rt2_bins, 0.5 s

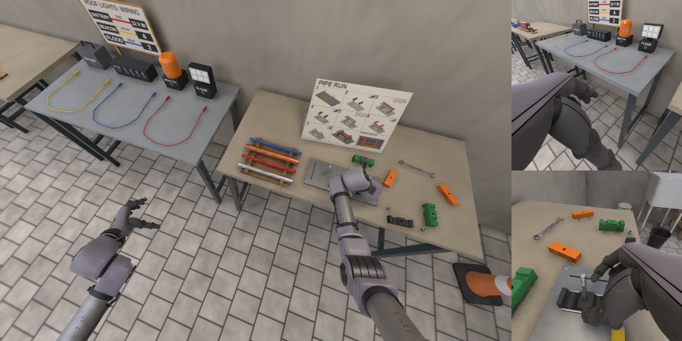R 559 -488 62, 47 -17 -86, -49 -87 -9, 26, tips 15 18 124, 23 74 126, 5 43 74, -11 40 66, -27 38 59. L 399 381 169, 34 -41 -85, -77 -64 0, 96, tips 15 12 123, 26 -105 124, 5 -106 125, -16 -106 122, -40 -102 103. Base. Head 0 63. Camera 223 0 853, 45 0 -89, 0 -100 0

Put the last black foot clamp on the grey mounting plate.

0 98 126 150 147 145 158 187 128 128 128 128 128 128 128 128 128 128 128 128 128 128 128 128 128 128 128 128 128 0 128 128 128 128 128 128 128 128 128 128 128 128 128 128 128 128 128 128 128 128
